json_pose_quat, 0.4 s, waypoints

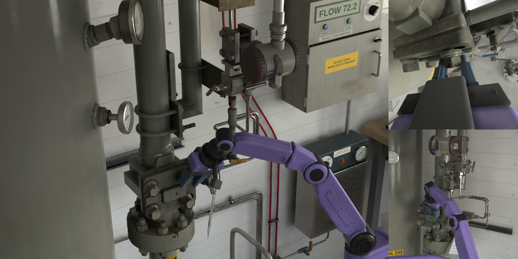R 583 190 1309, 54 -22 -81, -68 -69 -26, 31. Camera 150 1709 2285, 23 -86 -46, -97 -25 -3
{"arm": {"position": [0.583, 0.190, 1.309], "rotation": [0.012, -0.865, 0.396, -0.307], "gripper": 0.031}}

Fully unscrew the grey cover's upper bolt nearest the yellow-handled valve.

{"arm": {"position": [0.582, 0.188, 1.300], "rotation": [-0.043, -0.873, 0.385, -0.296], "gripper": 0.021}}
